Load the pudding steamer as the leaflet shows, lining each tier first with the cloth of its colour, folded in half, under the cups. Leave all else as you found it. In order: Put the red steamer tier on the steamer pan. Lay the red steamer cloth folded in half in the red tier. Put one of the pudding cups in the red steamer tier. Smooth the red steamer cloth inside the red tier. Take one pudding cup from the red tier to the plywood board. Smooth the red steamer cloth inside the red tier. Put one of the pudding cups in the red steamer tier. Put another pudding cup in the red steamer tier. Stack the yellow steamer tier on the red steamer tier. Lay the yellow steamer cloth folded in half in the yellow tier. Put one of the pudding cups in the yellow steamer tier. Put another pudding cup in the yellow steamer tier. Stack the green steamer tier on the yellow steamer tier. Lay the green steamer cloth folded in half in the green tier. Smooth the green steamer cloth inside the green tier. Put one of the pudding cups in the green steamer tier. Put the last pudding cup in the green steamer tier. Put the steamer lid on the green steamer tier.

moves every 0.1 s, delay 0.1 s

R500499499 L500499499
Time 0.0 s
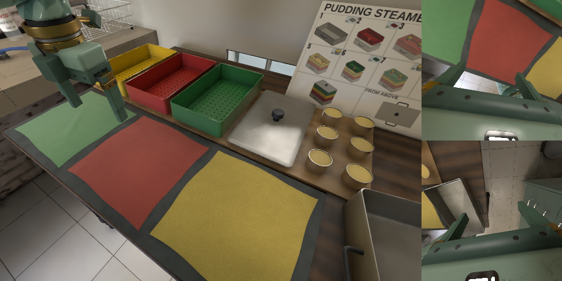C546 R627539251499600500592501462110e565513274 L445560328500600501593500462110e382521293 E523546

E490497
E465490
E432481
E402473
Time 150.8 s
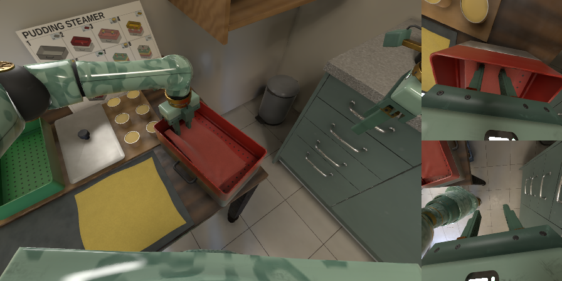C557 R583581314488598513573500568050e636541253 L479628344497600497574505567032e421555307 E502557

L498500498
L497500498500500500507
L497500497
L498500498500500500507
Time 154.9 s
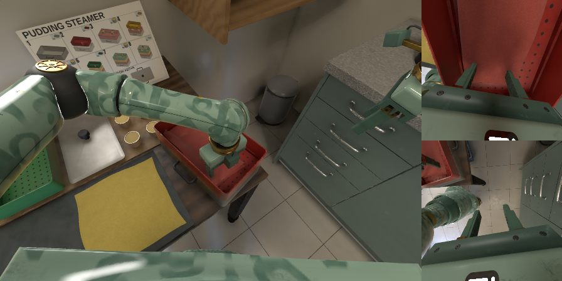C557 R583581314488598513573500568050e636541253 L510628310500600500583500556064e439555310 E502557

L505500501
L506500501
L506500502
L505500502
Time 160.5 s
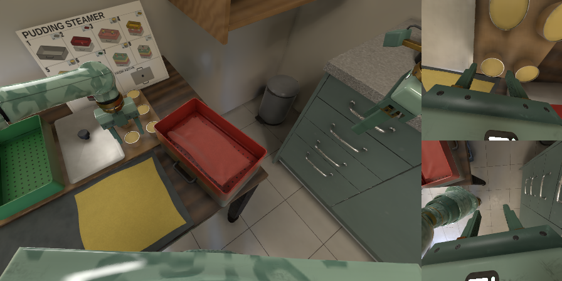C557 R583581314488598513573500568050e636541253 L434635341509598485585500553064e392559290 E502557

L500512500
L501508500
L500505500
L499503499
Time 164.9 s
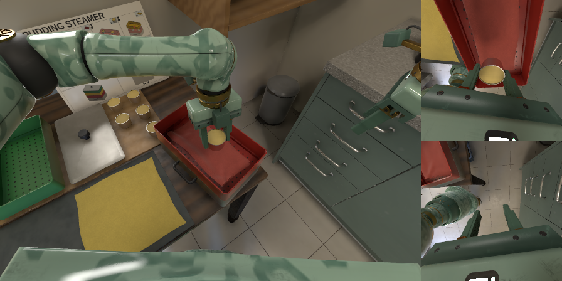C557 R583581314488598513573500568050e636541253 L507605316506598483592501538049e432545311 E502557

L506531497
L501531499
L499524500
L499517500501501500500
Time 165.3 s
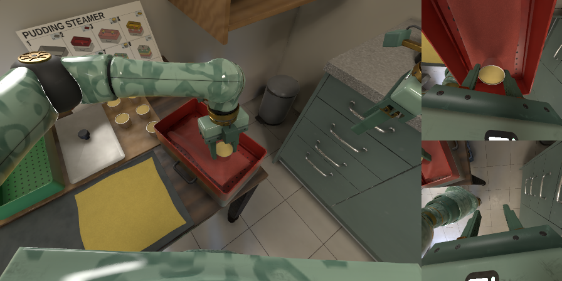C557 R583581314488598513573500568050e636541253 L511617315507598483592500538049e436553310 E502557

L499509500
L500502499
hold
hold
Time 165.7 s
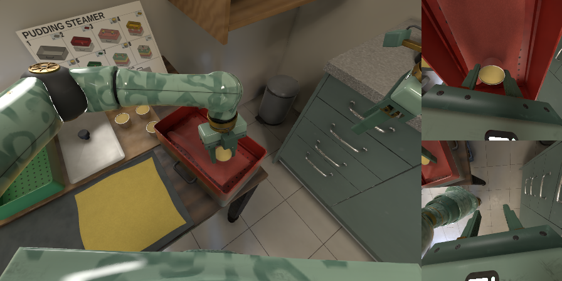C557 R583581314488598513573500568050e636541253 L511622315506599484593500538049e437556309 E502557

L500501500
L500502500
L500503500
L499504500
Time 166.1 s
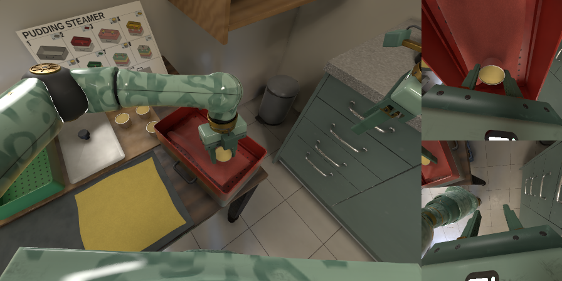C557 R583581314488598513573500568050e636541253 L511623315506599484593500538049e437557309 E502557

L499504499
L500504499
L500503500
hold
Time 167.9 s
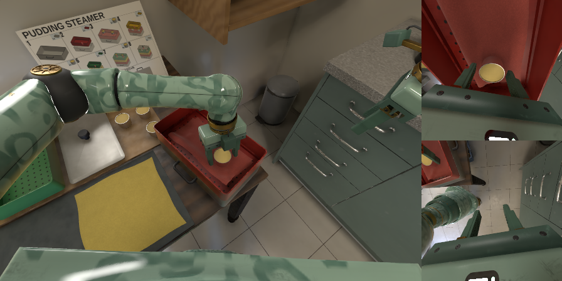C557 R583581314488598513573500568050e636541253 L511622315506599484593500538066e437557309 E502557

L497459501500499500500
L490462505499498500500
L481472511499497500500
L471485518499495499500
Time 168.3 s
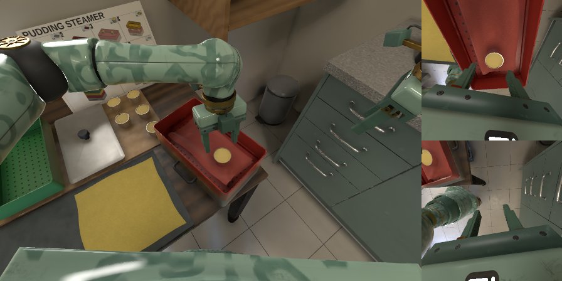C557 R583581314488598513573500568050e636541253 L507606317507598484592500540066e433547311 E502557

L463494523498494499500
L459498525498493500500
L459499525499493500500
L459500525499493500500e473504491
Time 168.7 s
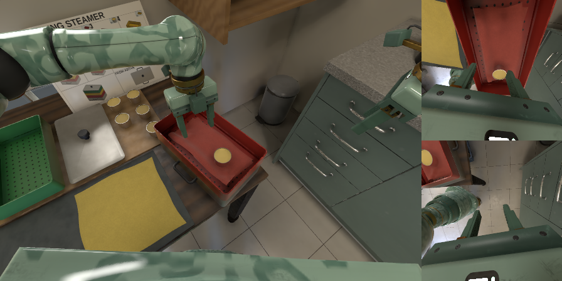C557 R583581314488598513573500568050e636541253 L491603327510598483588500548066e420544309 E502557

L458500525499493499497
L458500525499493499500
L459500525499493500500
L459500526499493500500
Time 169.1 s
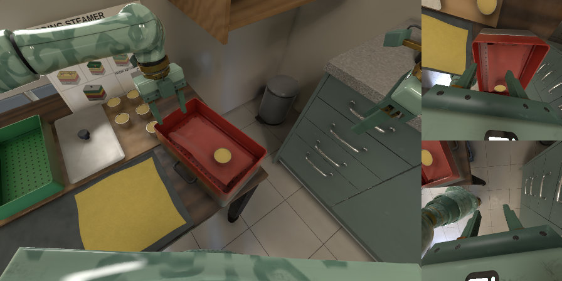C557 R583581314488598513573500568050e636541253 L473603339513598482582499557063e409545304 E502557

L460501525499493500500
L463505522499494500500
L469512519500495500500
L480525513500497500500
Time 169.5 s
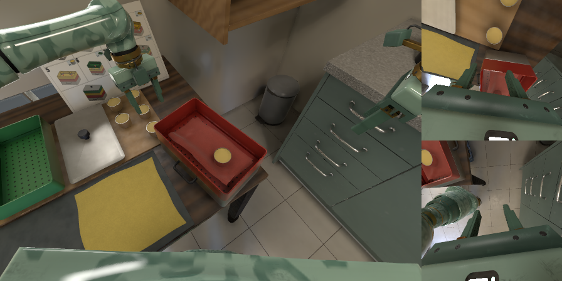C557 R583581314488598513573500568050e636541253 L455605349516597482576500565063e403545302 E502557

L490536507500498500500
L497539502
L500537500
L501530499
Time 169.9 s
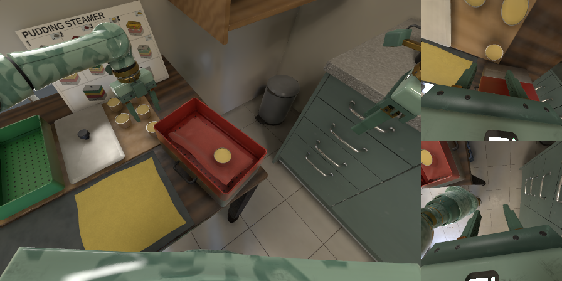C557 R583581313488598513573500568050e636541253 L451620352516597481574500567063e404553301 E502557

L501521499
L501510500
hold
hold
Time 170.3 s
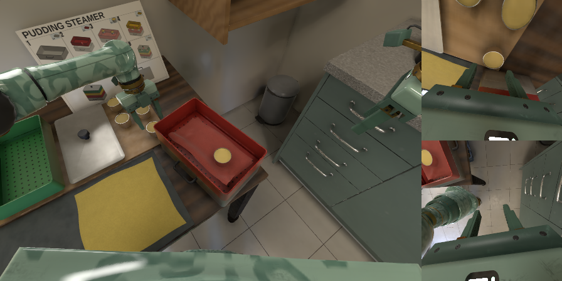C557 R583581314488598513573500568050e636541253 L451628352516597482574500567063e407558301 E502557

hold
L500503500
L500507500
L500510499
L500513499
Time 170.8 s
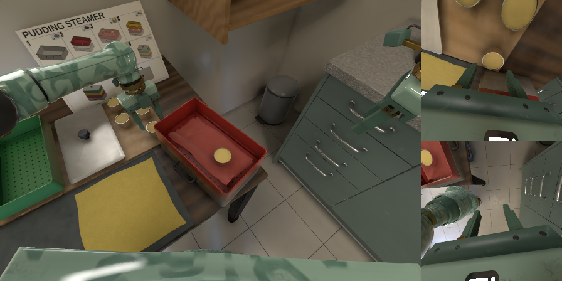C557 R583581314488598513573500568050e636541253 L451630352516597482574500567063e407559301 E502557

L500515500
L500515500
L500513500
L500511499
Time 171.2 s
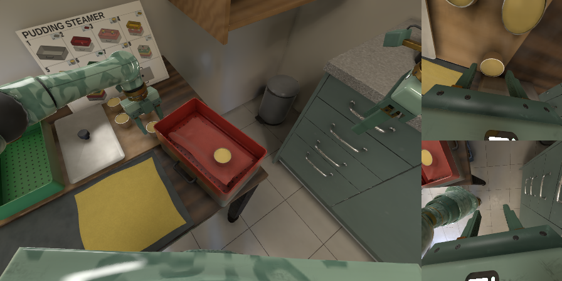C557 R583581314488598513573500568050e636541253 L451636352516597482574500567063e409562300 E502557

L500508499
L500506500
L500503500
hold
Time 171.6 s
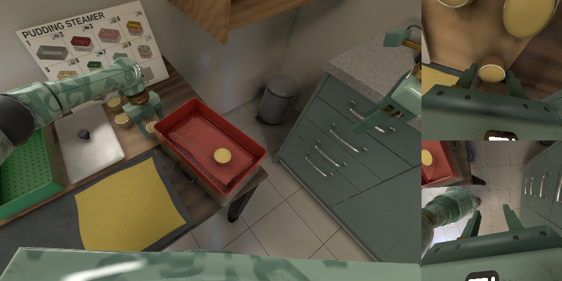C557 R583581314488598513573500568050e636541253 L451640352516597482574500567063e411564300 E502557

hold
L500500499500500500489
hold
hold
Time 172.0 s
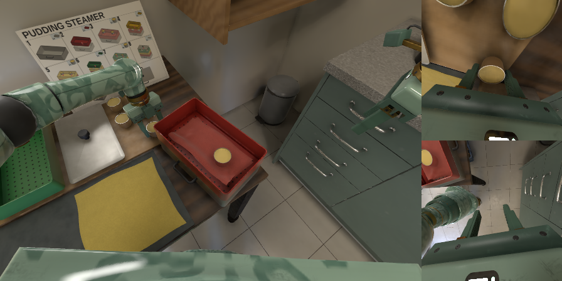C557 R583581314488598513573500568050e636541253 L451641352516597482574500567052e411565300 E502557

hold
L499499500500500500489
hold
hold
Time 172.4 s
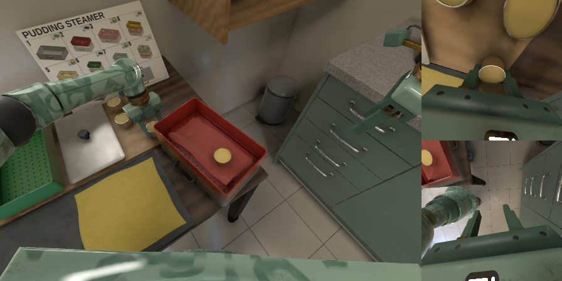C557 R583581314488598513573500568050e636541253 L451641352516597482574500567049e411565300 E502557

hold
L500499500500500500492
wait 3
L500491499
L500480499
L500469499
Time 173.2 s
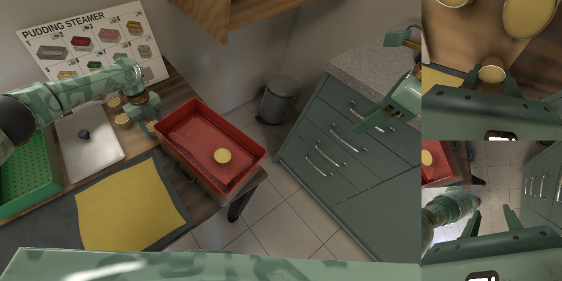C557 R583581313488598513573500568050e636541253 L451639352516597482574500567049e410564300 E502557

L501460499
L500457500
L500457500
L500457499
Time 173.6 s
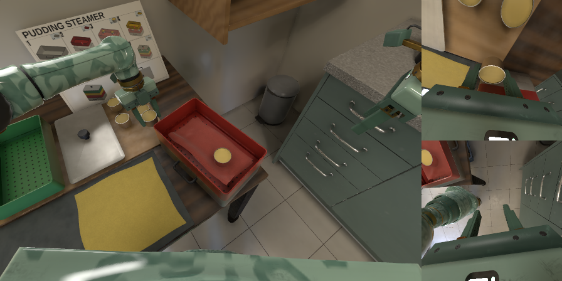C557 R583581314488598513573500568050e636541253 L451623352516597482574500567049e405556301 E502557

L501459499
L507465497500501500500
L515473493
L525484489499502500500
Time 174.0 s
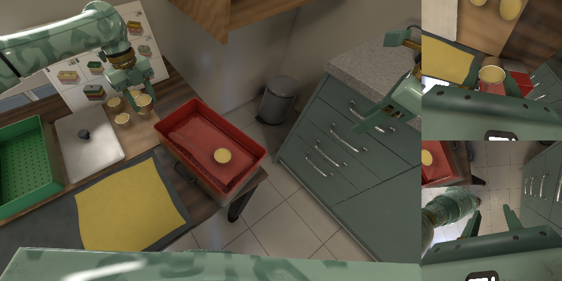C557 R583581314488598513573500568050e636541253 L453606352516597483574500567049e403547301 E502557

L534494486499503500500
L539498485
L539499484500502500500
L538500484500503499500
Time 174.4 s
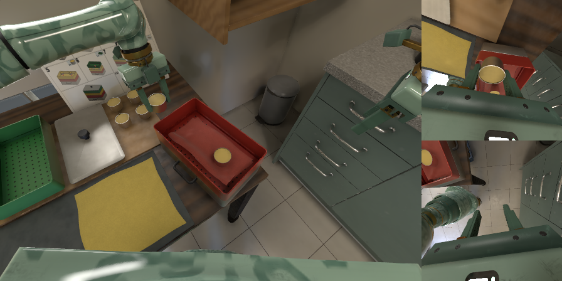C557 R583581313488598513573500568050e636541253 L466602346515597481576501565049e407545304 E502557

L538500484500503499500
L536502485500502500500
L532507487500502500500
L522518491
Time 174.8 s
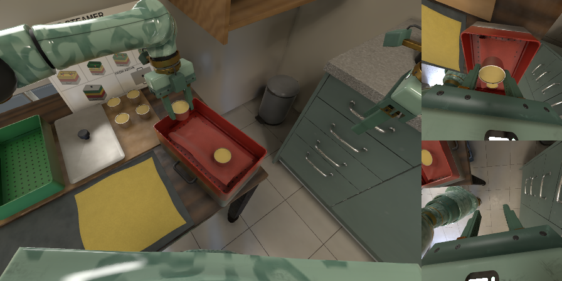C557 R583581314488598513573500568050e636541253 L483603339515597481579500562049e416545307 E502557

L511528495
L504532498
L501531499
L500525500
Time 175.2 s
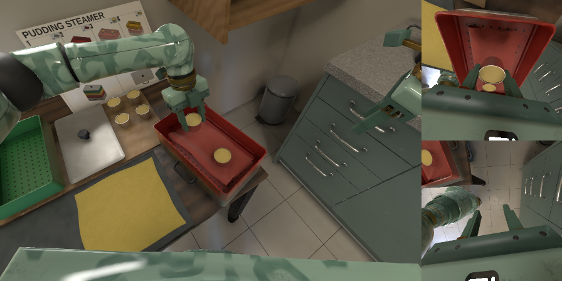C557 R583581314488598513573500568050e636541253 L490614337514597480579501561049e421551308 E502557

L499518500
L499510500
L500504499
L500503499
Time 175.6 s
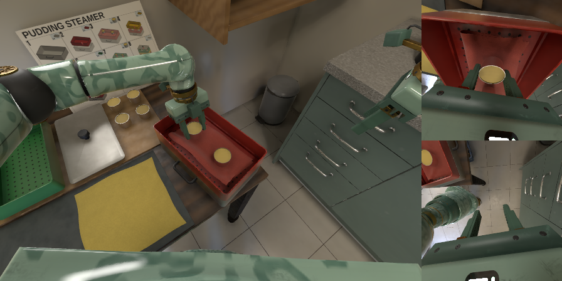C557 R583581314488598513573500568050e636541253 L490623337514597480579500561049e422557307 E502557

L500504500
L500504500
L500504500
L500503499
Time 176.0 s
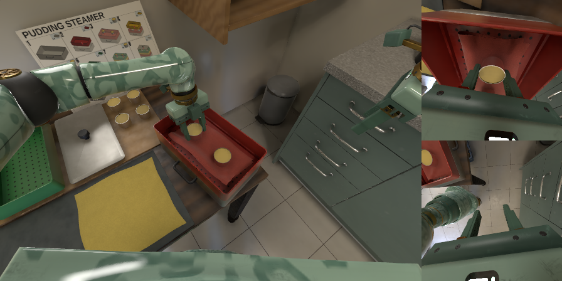C557 R583581314488598513573500568050e636541253 L490624337515597480579500561049e423558307 E502557

L500501499
hold
hold
L499501500500500500510
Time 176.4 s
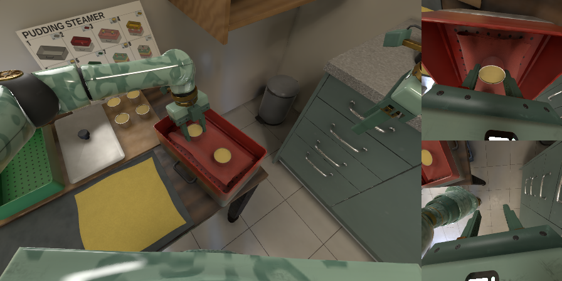C557 R583581314488598513573500568050e636541253 L490625337515597481579500561049e423558307 E502557

L499501500500500500504
hold
hold
L500499499500501500513
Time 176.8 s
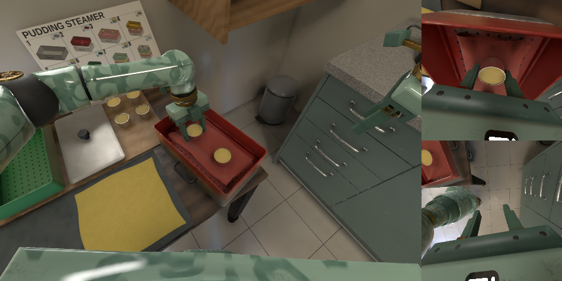C557 R583581314488598513573500568050e636541253 L490625337515597480579500561053e423558307 E502557

hold
hold
hold
L500493500
L500483500
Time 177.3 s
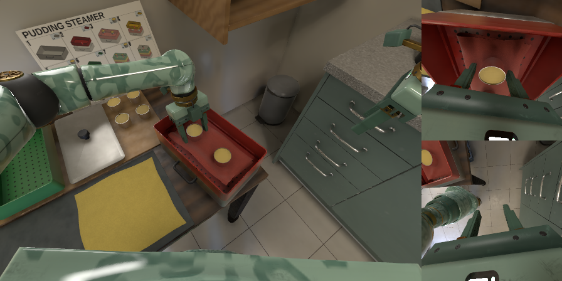C557 R583581314488598513573500568050e636541253 L490625337514597480580500560066e423558307 E502557

L500470500
L500457499
L495454498501500500500
L488460497501500501500
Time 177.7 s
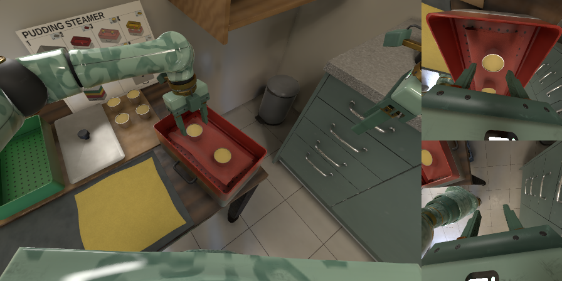C557 R583581314488598513573500568050e636541253 L490613337515597481580500560066e421551308 E502557

L476472494501500502494
L463485491502501502500
L454494489503501502496
L450498488503501503500
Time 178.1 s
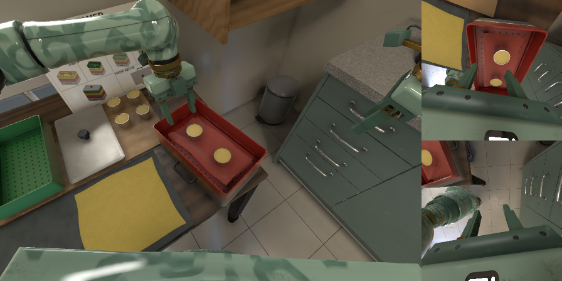C557 R583581314488598513573500568050e636541253 L480600334512598484580500560060e410542305 E502557

L449500487503502503495
L448501487503502503500e460502472
L448502487503501503497
L448503488503501503500
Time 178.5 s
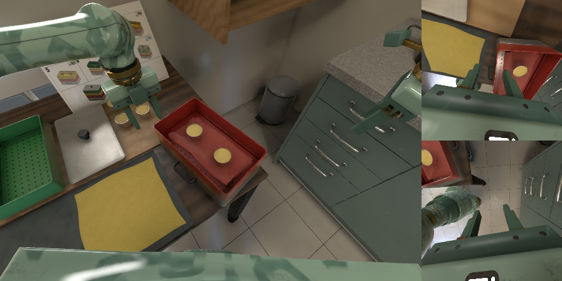C557 R583581314488598513573500568050e636541253 L457600329509599489581499558051e392541295 E502557

L448504488502501503496
L449505488502500502500
L449506488502500502497
L449506488
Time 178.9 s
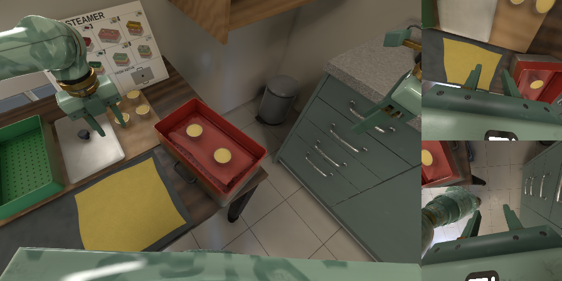C557 R583581314488598513573500568050e636541253 L435601324505600494582499557044e377542279 E502557

L449506489501501502497
L450505489502501502500
L450505488502500502496
L450505489502500502500
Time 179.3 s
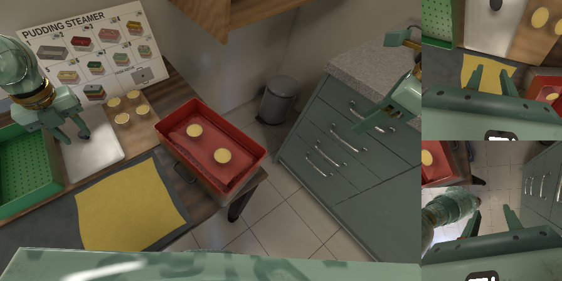C557 R583581314488598513573500568050e636541253 L412604320503600497583499556038e368541262 E502557

L450506489502500502497
L450506489502500502500
L449505489502500502497
L450505489502500501500
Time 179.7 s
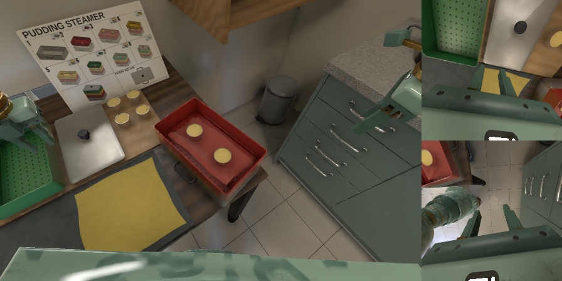C557 R583581314488598513573500568050e636541253 L389607315500600500583500556031e364539247 E502557

L450505489502500501496
L450505489502501502500
L450505489502501502497
L450505489502500502500
